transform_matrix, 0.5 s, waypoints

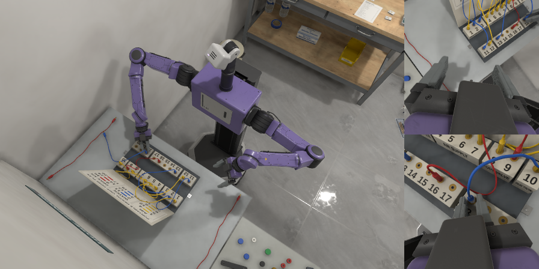R 478 -240 910, 49 48 -73, 70 -71 0, 21. L 418 223 1128, 47 -43 -77, -68 -73 -1, 94. Base. Camera 829 405 2477, -36 -25 -90, -59 81 1
right matrix: 0.516 0.703 0.489 0.478 0.513 -0.711 0.481 -0.240 0.686 0.003 -0.728 0.910; gripper: 0.021
left matrix: 0.560 -0.682 0.472 0.418 -0.526 -0.732 -0.433 0.223 0.640 -0.006 -0.768 1.128; gripper: 0.094
base: 0.000 0.000 0.000

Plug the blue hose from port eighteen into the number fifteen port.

right matrix: 0.542 0.708 0.453 0.447 0.562 -0.706 0.431 -0.278 0.625 0.021 -0.781 0.989
left matrix: 0.560 -0.682 0.471 0.418 -0.526 -0.732 -0.433 0.223 0.640 -0.005 -0.768 1.127
